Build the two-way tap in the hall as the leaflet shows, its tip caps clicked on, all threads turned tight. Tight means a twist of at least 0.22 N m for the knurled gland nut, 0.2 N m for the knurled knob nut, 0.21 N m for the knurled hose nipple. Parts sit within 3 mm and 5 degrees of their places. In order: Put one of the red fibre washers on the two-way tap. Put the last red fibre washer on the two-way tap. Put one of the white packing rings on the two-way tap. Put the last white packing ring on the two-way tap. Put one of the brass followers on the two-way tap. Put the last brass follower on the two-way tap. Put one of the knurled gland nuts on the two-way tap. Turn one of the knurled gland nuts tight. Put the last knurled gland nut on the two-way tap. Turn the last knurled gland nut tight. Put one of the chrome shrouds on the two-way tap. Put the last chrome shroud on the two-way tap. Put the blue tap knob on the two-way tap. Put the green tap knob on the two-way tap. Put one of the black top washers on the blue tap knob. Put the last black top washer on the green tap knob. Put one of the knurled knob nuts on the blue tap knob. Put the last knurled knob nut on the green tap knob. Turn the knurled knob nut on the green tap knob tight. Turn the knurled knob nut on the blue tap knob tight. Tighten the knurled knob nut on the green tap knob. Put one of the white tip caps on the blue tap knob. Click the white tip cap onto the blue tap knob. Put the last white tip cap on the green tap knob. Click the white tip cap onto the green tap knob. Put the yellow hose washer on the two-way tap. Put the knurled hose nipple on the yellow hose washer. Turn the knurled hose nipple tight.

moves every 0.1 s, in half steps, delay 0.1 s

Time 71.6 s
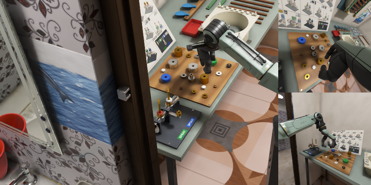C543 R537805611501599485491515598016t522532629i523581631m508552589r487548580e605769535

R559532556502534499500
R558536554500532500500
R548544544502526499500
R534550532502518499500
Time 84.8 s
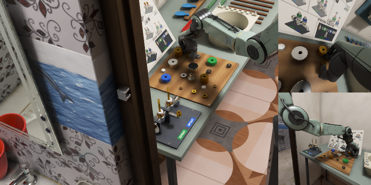C543 R523829662506599487458514590015t522532629i523580630m508552589r487548579e584753573

R500504497
Ri500500501
Rt500501500i500499501
Rt500505500i500496501
R502502496
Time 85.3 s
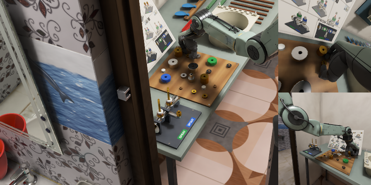C543 R523829662506599487458514590014t522533629i523580630m508552589r487548579e584753573

Ri500495500
R500502497i501495500
Rt500501500i501495500
Rt500496500i500495501
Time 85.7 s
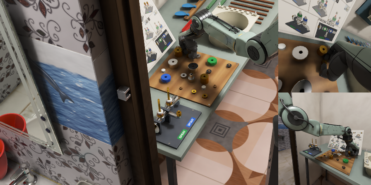C543 R523829661506599487458514590007t522537629i524574630m508552589r487548579e584754573

Rt500499499i500499499
Rt500502499i500499499m500500497r500500497
Rt500504499i500499499m500500496r500500496
Rm500500496
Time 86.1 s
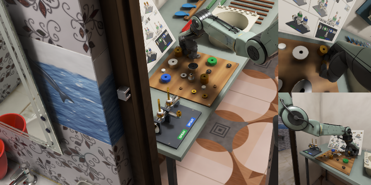C543 R523829661506599487458514589007t522536629i524572630m508552587r487548578e584754573

R500496500i500497499m500500496r500500497
R500490500m500500496r500501497
R500480500t500503499
R499470498
